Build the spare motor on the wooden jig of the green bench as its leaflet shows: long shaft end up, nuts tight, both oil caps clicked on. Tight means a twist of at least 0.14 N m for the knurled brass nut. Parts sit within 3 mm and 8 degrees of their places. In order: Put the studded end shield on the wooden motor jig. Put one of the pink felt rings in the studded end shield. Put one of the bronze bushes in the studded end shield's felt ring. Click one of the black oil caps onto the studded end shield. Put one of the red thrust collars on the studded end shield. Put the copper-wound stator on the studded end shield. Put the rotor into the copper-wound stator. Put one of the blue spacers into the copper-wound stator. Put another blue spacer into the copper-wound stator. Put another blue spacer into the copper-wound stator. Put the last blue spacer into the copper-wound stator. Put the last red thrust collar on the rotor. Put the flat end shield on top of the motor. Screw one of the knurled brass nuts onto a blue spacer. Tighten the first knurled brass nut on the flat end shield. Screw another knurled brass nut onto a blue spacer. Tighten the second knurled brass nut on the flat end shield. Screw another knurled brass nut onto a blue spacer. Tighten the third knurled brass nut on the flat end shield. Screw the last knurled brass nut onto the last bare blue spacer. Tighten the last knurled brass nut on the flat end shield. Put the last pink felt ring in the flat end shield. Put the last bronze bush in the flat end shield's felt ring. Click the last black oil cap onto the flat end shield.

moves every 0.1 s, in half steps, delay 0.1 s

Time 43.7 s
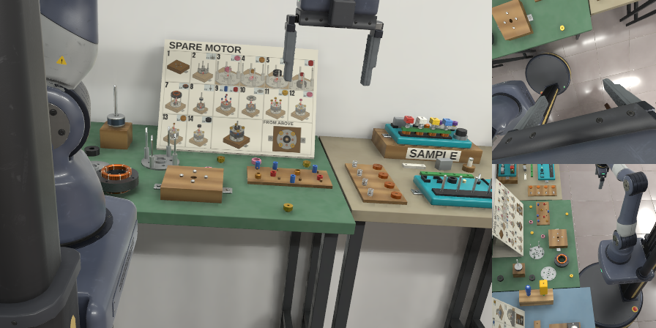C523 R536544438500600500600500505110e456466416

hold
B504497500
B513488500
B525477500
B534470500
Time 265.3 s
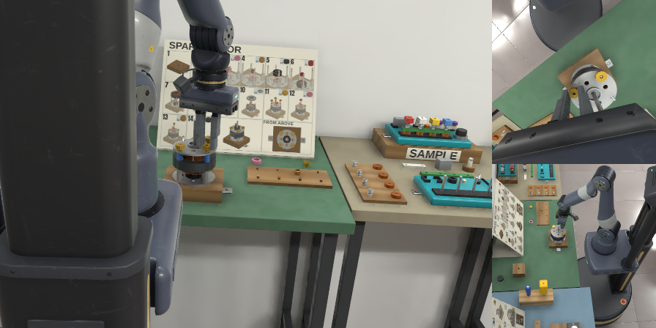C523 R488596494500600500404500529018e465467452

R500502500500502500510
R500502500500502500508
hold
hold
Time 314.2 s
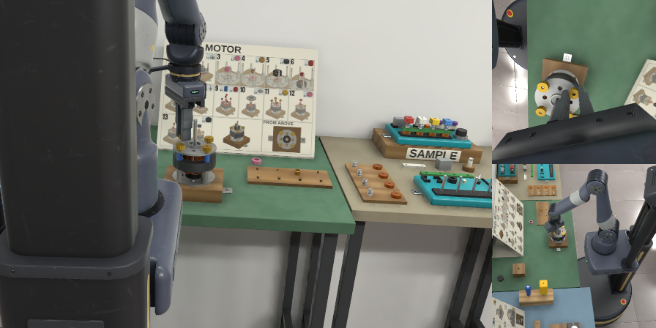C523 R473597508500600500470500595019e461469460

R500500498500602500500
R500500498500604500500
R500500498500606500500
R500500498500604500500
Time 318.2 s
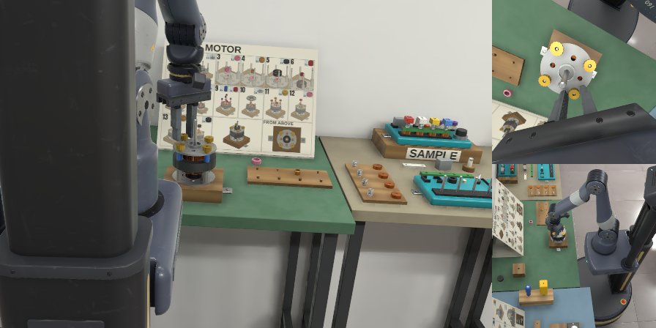C523 R473597509501600500441501419026e461469461

R500500498500396500500
R500500500500396500500
R500500500500396500500
R500500500500394500500
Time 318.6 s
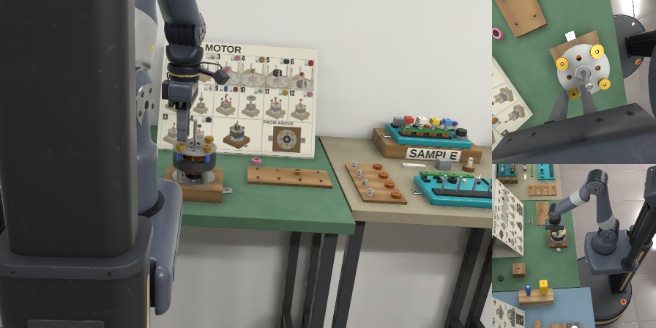C523 R473597508501600501516501401026e461469460

R502500498500396500500
R502498498500398500500
R500498500500398500500
R500500500498396500500
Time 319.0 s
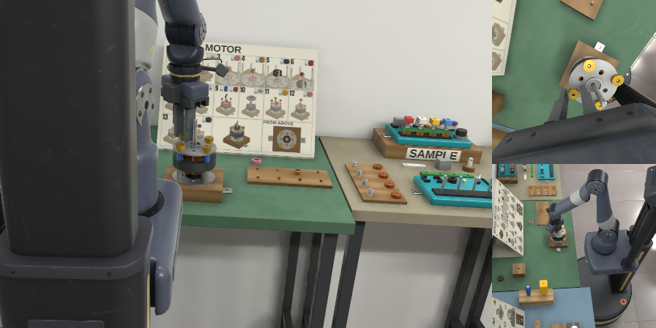C523 R473597508500600501581500441026e461469460

R500500500498396500500
R500500500500396500500
R500498498500396500500
R500498498500396500500
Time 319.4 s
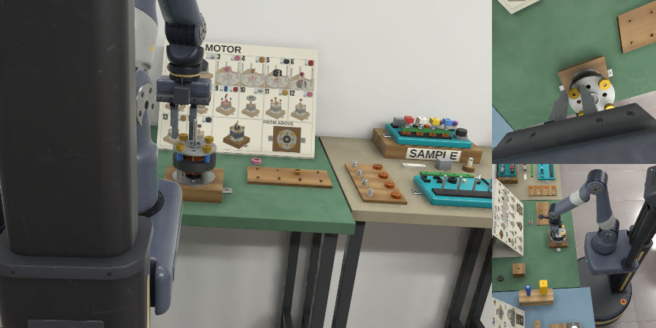C523 R473597508500600500599499516026e461469460

R500500498500396500500
R500500500500396500500
R500500500500394500500
R500500500500396500500
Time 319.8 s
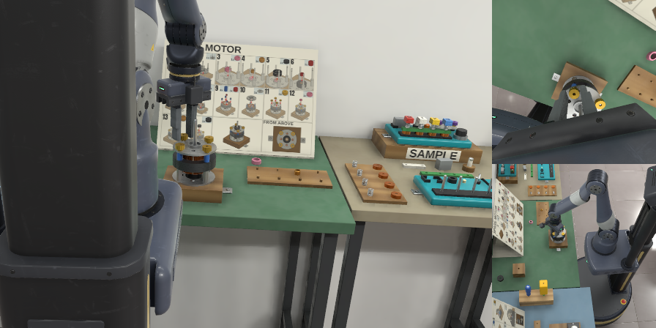C523 R473597508500600501559499581026e461469460

R502500498500396500500
R502498498500396500500
R500498500500398500500
R500500500500398500500
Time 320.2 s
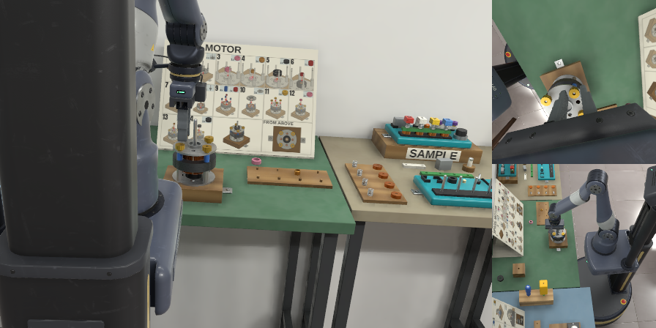C523 R473597508500600500484500599026e461469460

R500500500500396500500
R500500498500418500500
R500498498500460500500
R500498500500490500500
